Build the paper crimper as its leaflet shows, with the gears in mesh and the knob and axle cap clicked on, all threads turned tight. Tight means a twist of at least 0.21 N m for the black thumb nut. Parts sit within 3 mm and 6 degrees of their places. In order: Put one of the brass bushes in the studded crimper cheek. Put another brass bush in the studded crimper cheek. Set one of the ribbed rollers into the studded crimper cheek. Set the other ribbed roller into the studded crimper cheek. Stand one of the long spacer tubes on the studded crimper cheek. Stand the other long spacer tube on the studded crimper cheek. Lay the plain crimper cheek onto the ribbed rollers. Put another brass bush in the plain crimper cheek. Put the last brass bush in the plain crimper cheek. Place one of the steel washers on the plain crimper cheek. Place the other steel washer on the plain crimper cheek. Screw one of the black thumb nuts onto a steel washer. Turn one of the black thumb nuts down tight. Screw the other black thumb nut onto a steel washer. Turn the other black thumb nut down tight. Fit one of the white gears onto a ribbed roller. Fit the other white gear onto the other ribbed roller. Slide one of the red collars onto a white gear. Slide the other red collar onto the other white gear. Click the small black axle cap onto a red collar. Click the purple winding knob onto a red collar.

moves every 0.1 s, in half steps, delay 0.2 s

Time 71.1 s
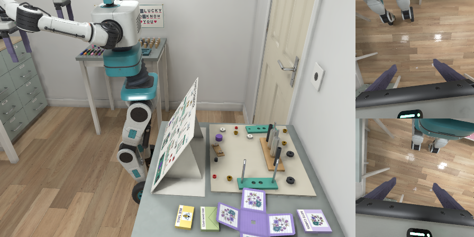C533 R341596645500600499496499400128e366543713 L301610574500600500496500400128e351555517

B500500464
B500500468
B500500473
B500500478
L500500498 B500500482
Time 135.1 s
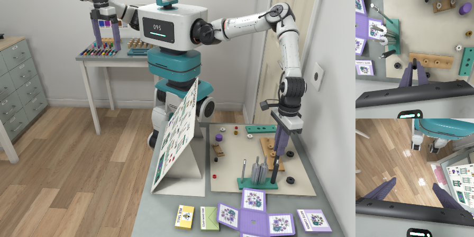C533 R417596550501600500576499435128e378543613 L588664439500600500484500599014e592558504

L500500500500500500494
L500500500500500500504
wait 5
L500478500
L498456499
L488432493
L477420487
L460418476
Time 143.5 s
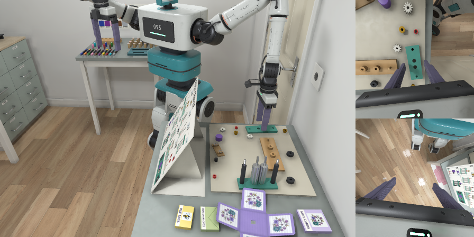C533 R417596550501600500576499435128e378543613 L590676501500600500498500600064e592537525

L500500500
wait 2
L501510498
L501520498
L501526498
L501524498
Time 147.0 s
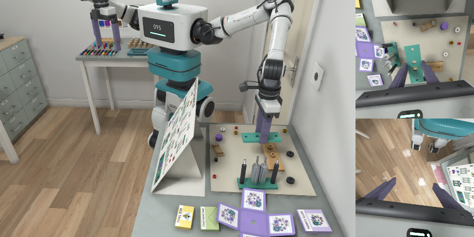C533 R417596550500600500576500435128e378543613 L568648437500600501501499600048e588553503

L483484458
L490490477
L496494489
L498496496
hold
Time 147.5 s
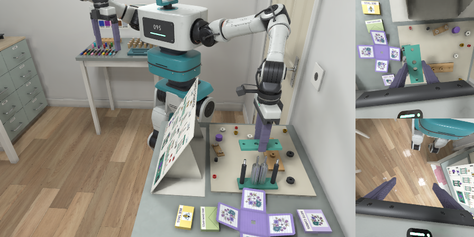C533 R417596550501600500576500435128e378543613 L564645427500600501501499600048e584558496

hold
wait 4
L501496480
L500500462
L500510459
L500516464
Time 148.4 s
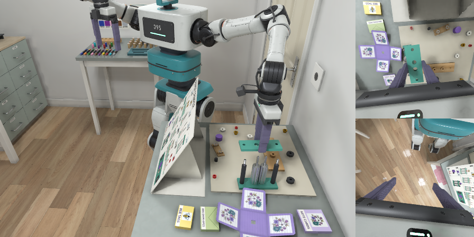C533 R417596550501600500576499435128e378543613 L564645423500600500501500600048e582560493

L499520479
L499522492
L501514498
L500506500
hold
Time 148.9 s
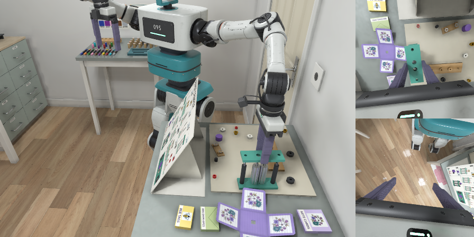C533 R417596550501600500576500435128e378543613 L565651417500600500501500600048e578563488

hold
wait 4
L500498500
L500502500
L499506502
L499516502
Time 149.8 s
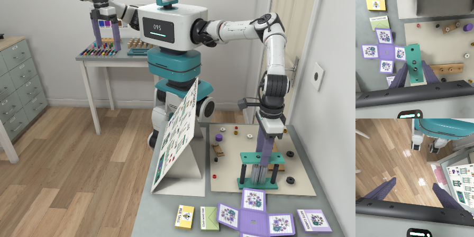C533 R417596550501600500576500435128e378543613 L565652417500600500501500600048e577563488

L502524501
L500526500
L500520500
L500510500
hold
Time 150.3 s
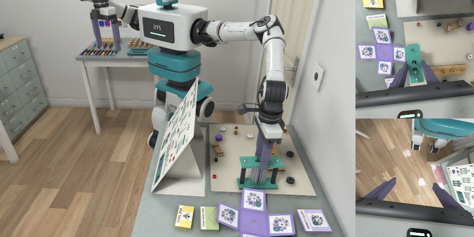C533 R417596550501600500576500435128e378543613 L565658417500600500501500600048e577566487

hold
hold
hold
L500500500500500500510
L500500500500500500509
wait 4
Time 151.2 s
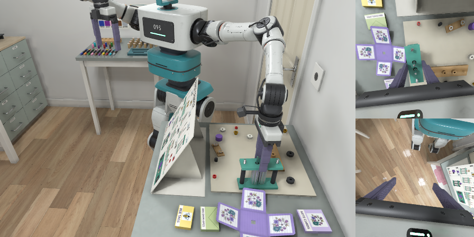C533 R417596550501600500576499435128e378543613 L565658417500600500501500600057e577566487

L499490502
L499468502
L499450507
L501442518
L497452536
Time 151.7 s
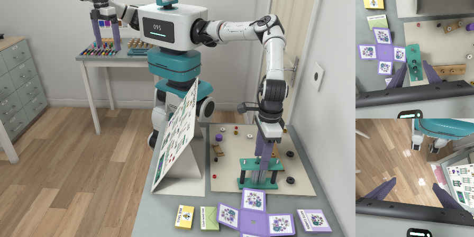C533 R417596550501600500576499435128e378543613 L564652418500600500501500600057e578563489

L496470553e530464539
L496488569503502500475e527452547
L495504586e526448554
L495520599
L497530603
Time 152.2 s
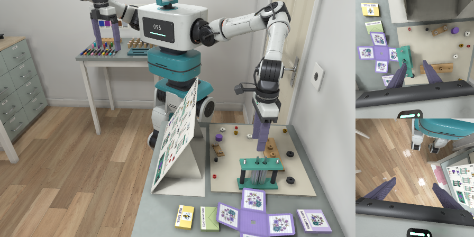C533 R417596550501600500576499435128e378543613 L563646436500600500502500600057e586553501

L496536602
L494542597
L495546596
L493548595
L495550593
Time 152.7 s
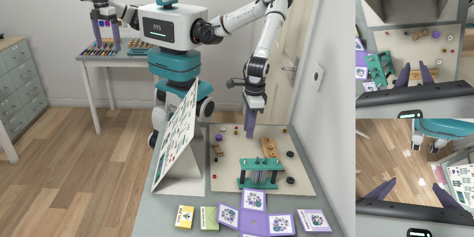C533 R417596550501600500576500435128e378543613 L562657463500600500502500600032e589542513

L495552593500500500500
L494552590
L495550583
L497546574
L496534556
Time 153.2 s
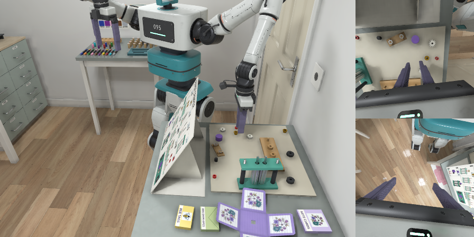C533 R417596550501600500576500435128e378543613 L560671487500600500502500600032e584537513

L496522537
L498512519
L499506507
hold
hold
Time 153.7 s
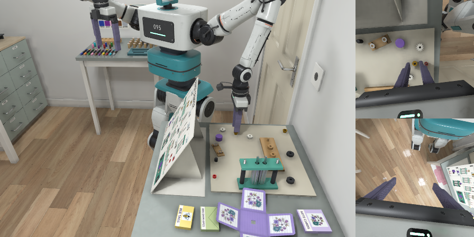C533 R417596550501600500576499435128e378543613 L559676494500600500502500600032e583538510

L500500500
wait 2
L501508498
L501518498
L503522500
L501520498
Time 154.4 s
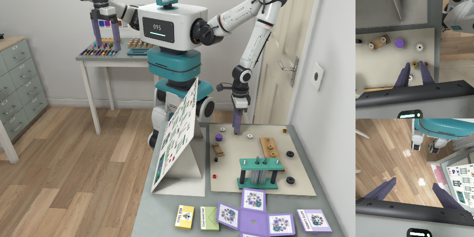C533 R417596550501600500576499435128e378543613 L559678494500600500502500600032e584540509

L500512500
L500506500
hold
hold
L500500500500500500478
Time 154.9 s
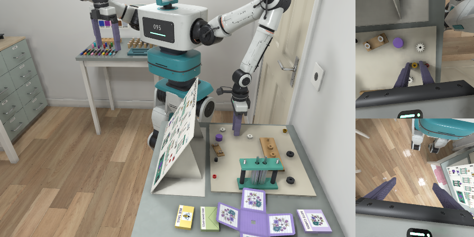C533 R417596550501600500576499435128e378543613 L560681494500600500502500600032e586544507

hold
hold
hold
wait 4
L501478493e479472504
L501458483e469452513
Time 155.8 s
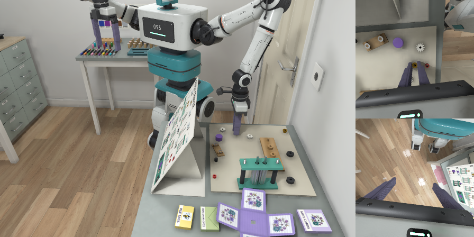C533 R417596550501600500576499435128e378543613 L560681494500600500502500600018e586544507

L506444461e493460535
L507440437e519482546
L508442422
L507444414
L507446408
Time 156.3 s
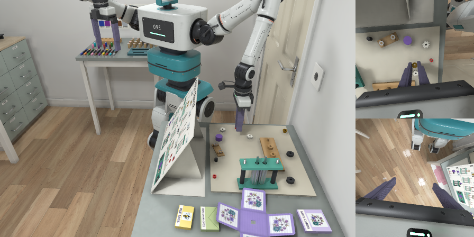C533 R417596550501600500576499435128e378543613 L561666481500600500502500600018e586536515

L509450405
L511454403
L509456402
L509456402
L512456402
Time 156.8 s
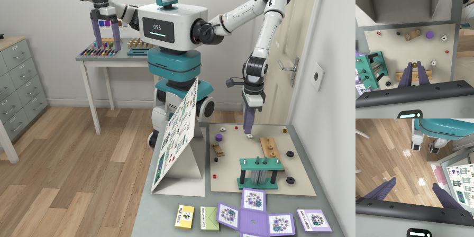C533 R417596550501600500576499435128e378543613 L564652455500600501502499600018e589543512

L512458399
L512460399
L510464408
L509468415
L508474432
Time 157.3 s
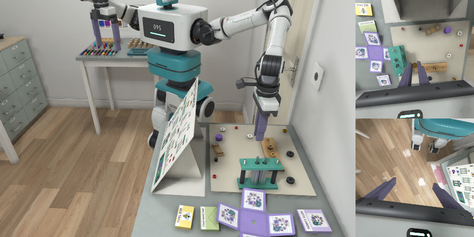C533 R417596550501600500576499435128e378543613 L566642431499600501502499600018e586555499

L506482451
L502488468497500500500
L500494484
L498498493
hold
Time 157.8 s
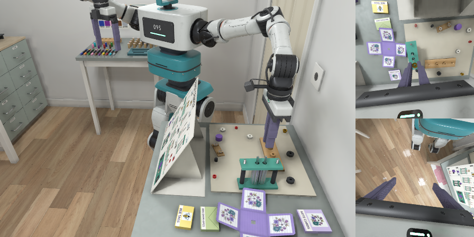C533 R417596550501600500576499435128e378543613 L568637418500600501502499600018e579559491

hold
hold
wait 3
L500518500
L500536500
L502542501
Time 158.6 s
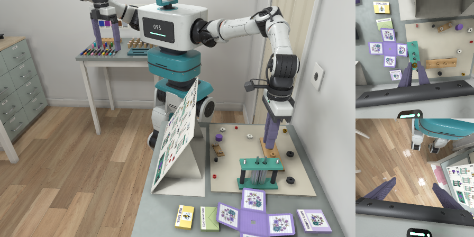C533 R417596550501600500576499435128e378543613 L568637417500600500502500600018e579559491

L500534500
L500524500
L500516500
L500518500
L500522500
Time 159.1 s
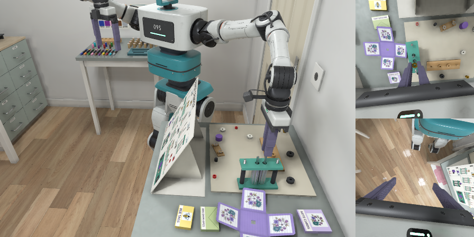C533 R417596550501600500576499435128e378543613 L568646417500600500502500600018e579562490

L500528500
L500528500
L500520500
L501508498
L500502500
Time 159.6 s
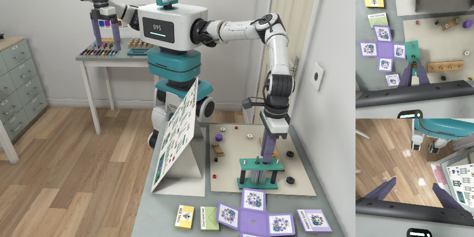C533 R417596550501600500576499435128e378543613 L568653417500600500502500600018e579565489

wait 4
L500500500
L500502500500498500500
L500504500500486500500
L500506500500478500500
L498504499500496500500
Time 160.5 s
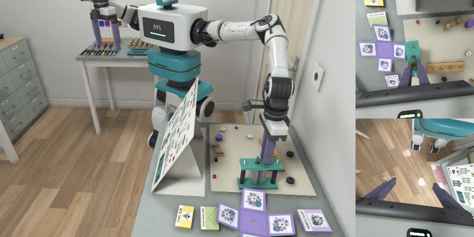C533 R417596550501600500576499435128e378543613 L568654417500600500495500600018e579565489

L498504499500520500500
L501506498500530500500
L500510500500528500500
L500508500500506500500
L500502500500484500500
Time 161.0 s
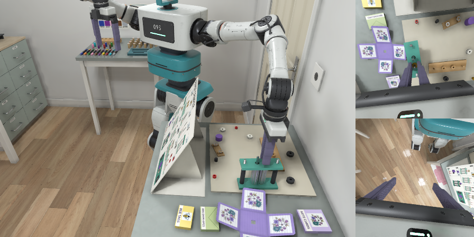C533 R417596550501600500576499435128e378543613 L568655417500600500510500599018e578566488

L500498500500484500500
hold
L500500500500498500500
L500500500
hold
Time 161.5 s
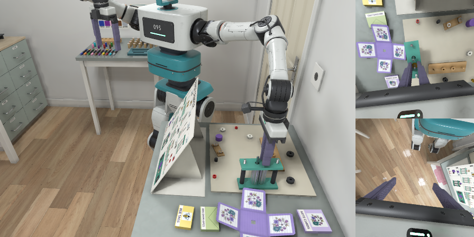C533 R417596550501600500576499435128e378543613 L568655417500600500502500600018e578565488

L500504500
L500508500500500500511
hold
L500502500
hold
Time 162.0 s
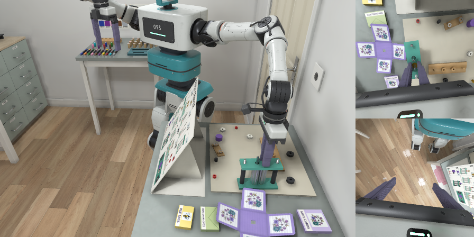C533 R417596550501600500576499435128e378543613 L568656417500600500502500600018e578566488

hold
hold
L500496500
L500480500
L502460501
L505452509
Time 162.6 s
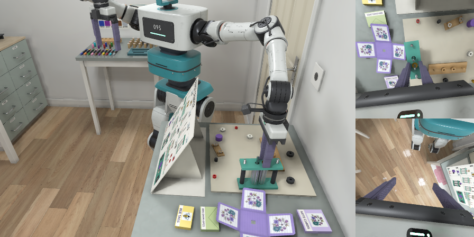C533 R417596550501600500576499435128e378543613 L568655417500600500502500600029e578565488

L511456522e520476523
L521474537500502500500e527468534
L530488552e533464545
L537500566e534462550
L546512577503502500500
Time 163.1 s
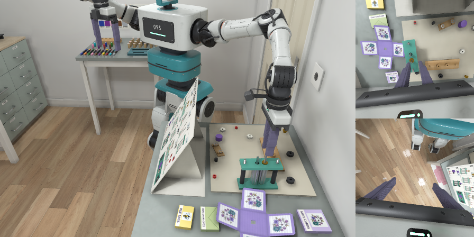C533 R417596550501600500576499435128e378543613 L571646423500600500502500600029e585558496

L551522590503502500503
L553528591
L551532590503502500500
L551536590
L551538587501502498500
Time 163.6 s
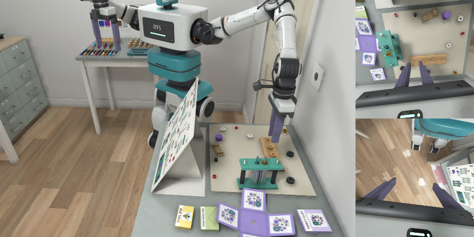C533 R417596550501600500576499435128e378543613 L585651448500600500504500600032e592547513

L549538586500502500500
L549538586
L549540586503502500500
L549542586
L548542584501502498500
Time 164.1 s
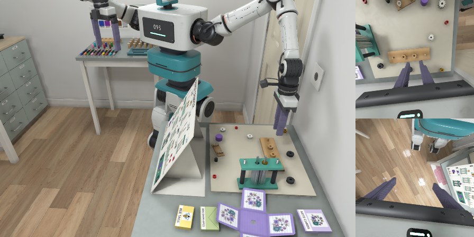C533 R417596550501600500576499435128e378543613 L598662471499600500506500600032e595543525

L546540580500504500500
L544540576
L538534564
L525524546501500498500
L514516527
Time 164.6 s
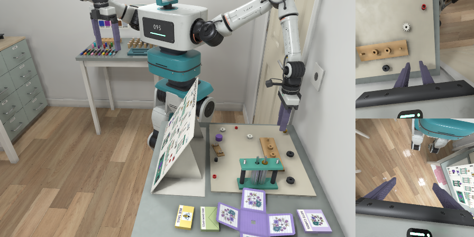C533 R417596550501600500576499435128e378543613 L609672491499600500508500600032e599544534

L509508515
hold
hold
hold
hold
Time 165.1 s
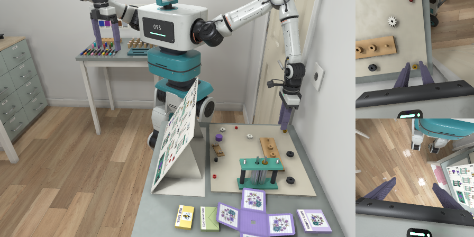C533 R417596550501600500576499435128e378543613 L612675496500600500508500600032e600545535

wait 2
L510510498500502500500
L518518497500504500500
L518524497
L512522497
L506514499
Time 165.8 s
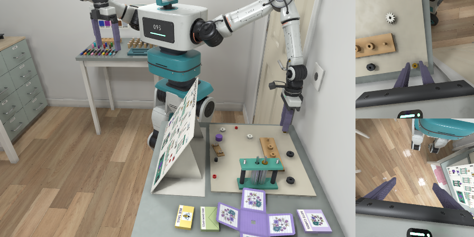C533 R417596550501600500576499435128e378543613 L615679495500600500510500600032e602548534

L503506500
hold
hold
L500500500500500500478
hold
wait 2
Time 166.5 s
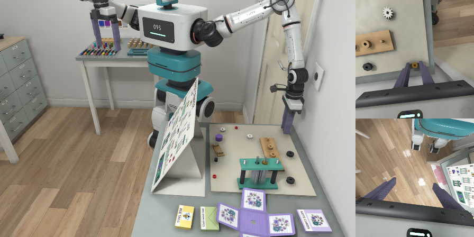C533 R417596550501600500576499435128e378543613 L616680495500600500510500600028e602550534

hold
hold
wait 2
L493484497
L482468491
L465458477
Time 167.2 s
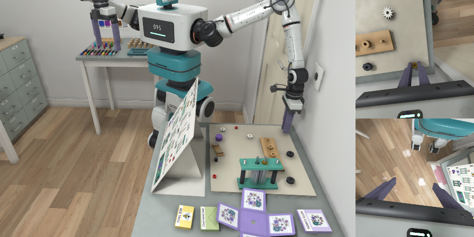C533 R417596550501600500576500435128e378543613 L615679495500600500510500600018e602549534

L447454460
L440450447
L439448438500498500500
L443448431
L446448426499496502500
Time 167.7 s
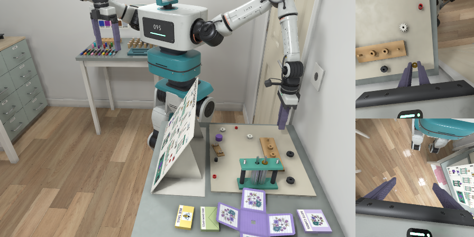C533 R417596550500600500576500435128e378543613 L604668485500600501510499600018e596540530

L450450422
L453450421499498502500
L453450421499498502500
L453450421500496500500
L451452420500496500500
